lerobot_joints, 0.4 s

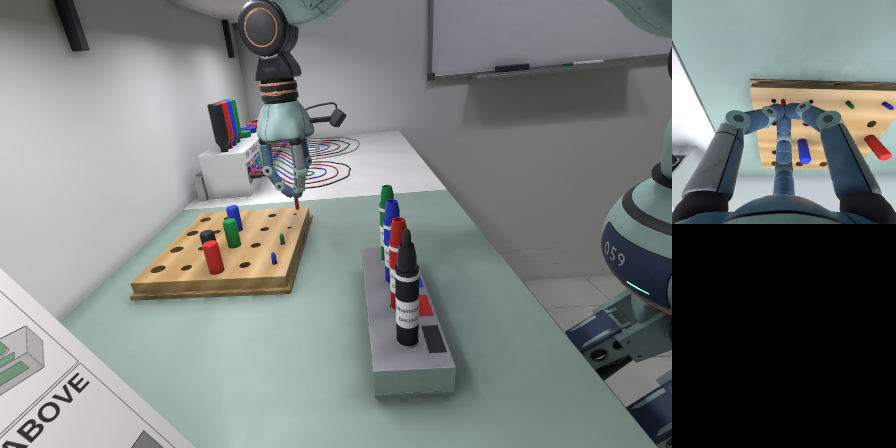R joints 8 39 70 2 62 -68, 584 -82 81, -1 0 -100, 50 87 0, 1, tips 0 -8 146, 8 5 146, -7 4 147. Torso joints 202. Base. Camera 475 514 277, 6 -91 -41, -100 -3 -9
{"j1.pos": 7.9, "j2.pos": 38.5, "j3.pos": 69.7, "j4.pos": 1.7, "j5.pos": 62.0, "j6.pos": -68.5, "grip.pos": 1, "thumb_x.pos": 0.0, "thumb_y.pos": -8.4, "thumb_z.pos": 146.2, "index_x.pos": 8.0, "index_y.pos": 4.5, "index_z.pos": 146.3, "middle_x.pos": -6.7, "middle_y.pos": 3.8, "middle_z.pos": 146.6, "t1.pos": 202.4, "forward.pos": 0.0, "left.pos": 0.0, "turn_left.pos": 0.0}

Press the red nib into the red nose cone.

{"j1.pos": 0.6, "j2.pos": 29.2, "j3.pos": 81.1, "j4.pos": 0.3, "j5.pos": 60.0, "j6.pos": -60.6, "grip.pos": 0, "thumb_x.pos": 0.0, "thumb_y.pos": -2.7, "thumb_z.pos": 143.1, "index_x.pos": 0.3, "index_y.pos": 0.2, "index_z.pos": 141.3, "middle_x.pos": 2.7, "middle_y.pos": -1.5, "middle_z.pos": 140.7, "t1.pos": 202.4, "forward.pos": -0.2, "left.pos": 0.0, "turn_left.pos": 0.0}
